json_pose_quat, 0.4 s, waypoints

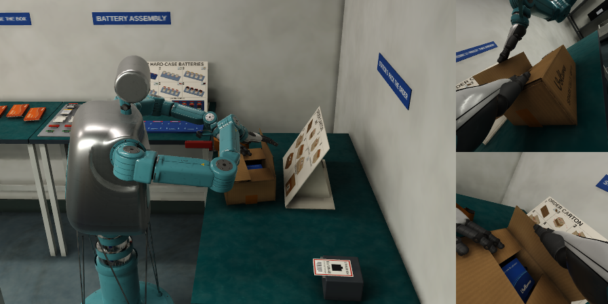R 591 44 144, 9 18 -98, 97 23 13, 30, tips 56 104 74, 27 145 95, 4 153 102. L 543 197 44, 11 -41 -91, -49 77 -41, 30, tips 56 -104 74, 27 -144 95, 4 -154 101. Base. Camera 73 -1706 1066, 21 87 -45, 97 -24 -1
{"right": {"position": [0.591, 0.044, 0.144], "rotation": [0.019, -0.614, -0.783, -0.098], "gripper": 0.030, "thumb": [0.056, 0.104, 0.074], "index": [0.027, 0.145, 0.095], "middle": [0.004, 0.153, 0.102]}, "left": {"position": [0.543, 0.197, 0.044], "rotation": [0.000, -0.259, 0.941, -0.218], "gripper": 0.030, "thumb": [0.056, -0.104, 0.074], "index": [0.027, -0.144, 0.095], "middle": [0.004, -0.154, 0.101]}, "base": [0.000, 0.000, 0.000]}

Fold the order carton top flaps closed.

{"right": {"position": [0.552, 0.048, 0.119], "rotation": [-0.007, -0.612, -0.783, -0.111], "gripper": 0.029, "thumb": [0.055, 0.104, 0.074], "index": [0.027, 0.143, 0.098]}, "left": {"position": [0.543, 0.206, 0.042], "rotation": [-0.002, -0.258, 0.943, -0.210], "gripper": 0.027, "thumb": [0.057, -0.103, 0.075], "index": [0.028, -0.141, 0.099], "middle": [0.004, -0.150, 0.106]}}
